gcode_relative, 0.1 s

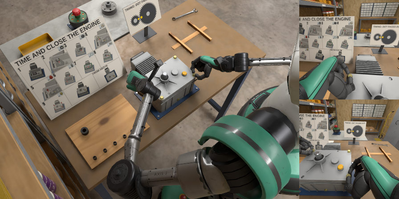R 392 -96 1005, 16 54 -83, 96 -29 0, 1, tips 17 35 107, 19 58 109, 6 44 67, -10 40 59, -21 39 54. L 518 89 1002, 20 -53 -82, -93 -37 1, 1, tips 19 -34 107, 18 -58 108, 6 -43 67, -10 -40 59, -21 -40 53. Base. Camera 5 471 1926, 39 -32 -87, -63 -78 0

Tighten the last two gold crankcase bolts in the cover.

T1 G91 G1 X0.2 Y-0.8 Z0.0 A0.0 B0.2 C-7.3 S0.5
T2 G91 G1 X-0.4 Y0.1 Z-0.5 A0.0 B0.1 C-6.6 S0.2
T2 M100 (middle) 0.0 0.0 -1.0
T2 M100 (ring) 0.1 -0.9 -1.2
T2 M100 (little) -0.3 -0.8 -1.2
